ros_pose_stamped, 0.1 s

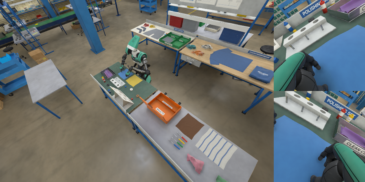R 414 -86 15, 0 18 -98, 100 1 0, 28, tips 15 17 124, 15 77 125, 6 43 75, -10 40 66, -21 39 60. L 429 110 15, -1 -17 -99, -100 6 0, 27, tips 15 -18 125, 15 -76 126, 6 -43 74, -10 -40 66, -22 -39 60. Base. Camera 1277 1692 1656, -34 -53 -78, -75 65 -12
right_pose: {position: {x: 0.4135, y: -0.0861, z: 0.0152}, orientation: {x: -0.699, y: -0.709, z: -0.065, w: 0.064}}
right_gripper: {position: 0.0278}
right_thumb: {thumb_x: 0.0153, thumb_y: 0.0173, thumb_z: 0.1244}
right_index: {index_x: 0.0151, index_y: 0.0768, index_z: 0.1254}
right_middle: {middle_x: 0.0062, middle_y: 0.0435, middle_z: 0.0748}
right_ring: {ring_x: -0.0099, ring_y: 0.0399, ring_z: 0.0664}
right_little: {little_x: -0.0215, little_y: 0.0390, little_z: 0.0601}
left_pose: {position: {x: 0.4293, y: 0.1104, z: 0.0153}, orientation: {x: 0.684, y: -0.724, z: 0.060, w: 0.063}}
left_gripper: {position: 0.0272}
left_thumb: {thumb_x: 0.0147, thumb_y: -0.0175, thumb_z: 0.1246}
left_index: {index_x: 0.0148, index_y: -0.0763, index_z: 0.1259}
left_middle: {middle_x: 0.0059, middle_y: -0.0431, middle_z: 0.0740}
left_ring: {ring_x: -0.0099, ring_y: -0.0402, ring_z: 0.0662}
left_little: {little_x: -0.0216, little_y: -0.0389, little_z: 0.0598}
base: {forward: 0.0000, left: 0.0000, turn_left: 0.000}

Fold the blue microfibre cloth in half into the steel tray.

right_pose: {position: {x: 0.4142, y: -0.0861, z: 0.0119}, orientation: {x: -0.699, y: -0.709, z: -0.064, w: 0.065}}
right_gripper: {position: 0.0270}
right_thumb: {thumb_x: 0.0148, thumb_y: 0.0188, thumb_z: 0.1245}
right_index: {index_x: 0.0151, index_y: 0.0753, index_z: 0.1254}
right_middle: {middle_x: 0.0062, middle_y: 0.0435, middle_z: 0.0752}
right_ring: {ring_x: -0.0100, ring_y: 0.0398, ring_z: 0.0667}
right_little: {little_x: -0.0211, little_y: 0.0390, little_z: 0.0604}
left_pose: {position: {x: 0.4294, y: 0.1104, z: 0.0120}, orientation: {x: 0.685, y: -0.724, z: 0.059, w: 0.062}}
left_gripper: {position: 0.0270}
left_thumb: {thumb_x: 0.0148, thumb_y: -0.0186, thumb_z: 0.1248}
left_index: {index_x: 0.0148, index_y: -0.0743, index_z: 0.1253}
left_middle: {middle_x: 0.0058, middle_y: -0.0432, middle_z: 0.0742}
left_ring: {ring_x: -0.0098, ring_y: -0.0404, ring_z: 0.0657}
left_little: {little_x: -0.0214, little_y: -0.0390, little_z: 0.0599}
